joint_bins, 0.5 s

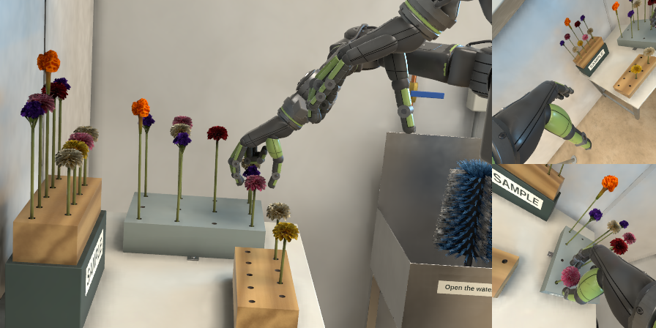R joints 94 54 -105 110 -129 72 -92, 523 -253 167, 0 3 -100, 93 -36 -1, 50, tips 15 15 124, 24 80 126, 6 80 126, -9 40 66, -21 39 59. L joints 101 59 -66 81 94 -87 -5, 532 336 426, 0 0 -100, -87 50 0, 96, tips 15 12 123, 21 -106 124, 4 -106 125, -13 -107 122, -28 -104 102. Torso joints 437. Base. Camera 906 1318 631, -21 -94 -26, -98 20 8

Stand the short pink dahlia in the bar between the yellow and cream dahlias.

127 128 128 128 127 128 129 109 128 132 128 128 124 128 128 124 128 128 128 128 128 128 128 128 128 128 128 128 128 128 255 128 128 128 128 128 128 128 128 128 128 128 128 128 128 128 128 128 128 128
